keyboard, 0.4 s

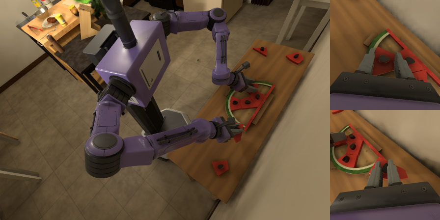R 168 689 282, 77 60 23, 28 0 -96, 17. L 304 733 528, 81 59 4, 6 0 -100, 47. Base. Camera 773, -18 84 51, 98 21 0

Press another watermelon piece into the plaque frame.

R> d14 r2 w30 q8 x17 L> d33 r29 w23 q1 l1
